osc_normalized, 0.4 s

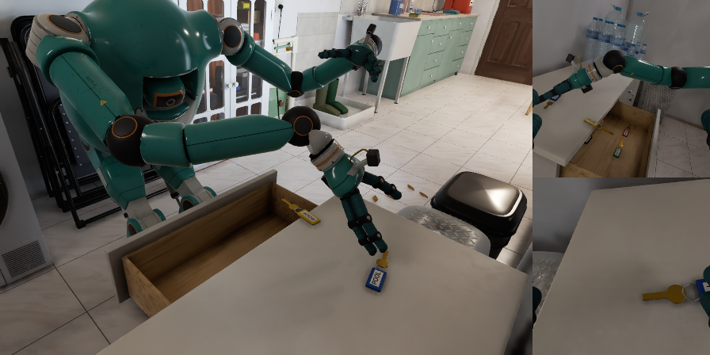R 783 38 222, 70 31 -64, 24 -95 -20, 126, tips 0 -75 146, 12 74 147, -12 73 147. L 501 313 419, 28 -96 -7, -94 -29 19, 126, tips 0 75 145, 12 -74 147, -12 -74 147. Camera 955 -504 592, -57 65 -50, 73 68 6

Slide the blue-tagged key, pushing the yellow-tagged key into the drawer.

[0.162, -0.040, -0.058, 0.002, 0.001, -0.011, -1.00, 0.000, 0.000, 0.000, 0.000, 0.000, 0.000, 0.000, 0.000, 0.000, 0.000, 0.000, 0.000, 0.000, 0.000, 0.000, -1.00, 0.000, 0.000, 0.000, 0.000, 0.000, 0.000, 0.000, 0.000, 0.000]
